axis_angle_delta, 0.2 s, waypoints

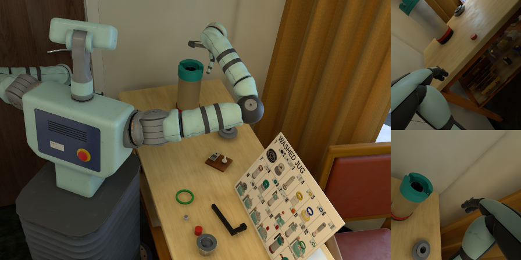R 495 -288 395, 0 0 -100, 100 0 0, 81, tips 13 -26 94, 18 105 94, 3 106 95. L 428 248 59, 0 -1 -100, -64 77 -1, 81, tips 13 31 89, 17 -110 90, 3 -111 91. Base. Camera -843 -643 1290, 71 21 -67, 35 -93 7

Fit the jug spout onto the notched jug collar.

right position: 0.0 0.1 0.0; rotation: 0.87 -0.50 -0.07 0.1; thumb: 0.0 0.0 0.0; index: 0.0 0.0 0.0; middle: 0.0 0.1 0.1
left position: 0.0 0.0 0.0; rotation: 0.95 -0.18 0.26 0.1; thumb: 0.0 0.0 0.0; index: 0.0 0.0 0.0; middle: 0.0 0.0 0.1
base: -0.3 -0.4 -1.4
